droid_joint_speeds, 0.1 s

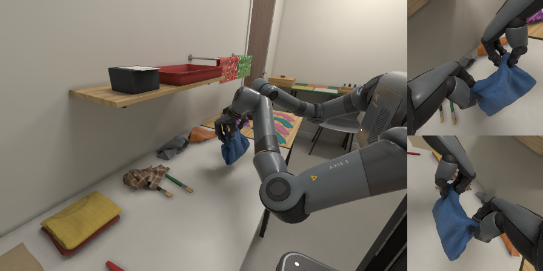R joints 33 44 -28 116 51 -80 28, 574 -120 964, -10 9 -99, 90 44 -5, 5, tips 18 37 123, 25 59 126, 6 59 126, -13 50 122. L joints 44 27 -43 109 33 -88 51, 574 -10 965, -10 -9 -99, -97 25 7, 4, tips 16 -30 124, 24 -51 125, 6 -51 126, -13 -48 121. Torso joints 645. Base. Camera 310 664 1317, 45 -78 -43, -86 -50 2

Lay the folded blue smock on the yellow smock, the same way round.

[0.00, 0.00, 0.01, 0.00, 0.01, 0.00, 0.00, 1.00, 0.000, 0.000, 0.000, 0.000, 0.000, 0.000, 0.000, 0.000, 0.000, 0.000, 0.000, 0.000, 0.00, 0.01, 0.01, 0.01, 0.01, -0.02, 0.00, 1.00, 0.000, 0.000, 0.000, 0.000, 0.000, 0.000, 0.000, 0.000, 0.000, 0.000, 0.000, 0.000, 0.000, 0.000, 0.000, 0.40]
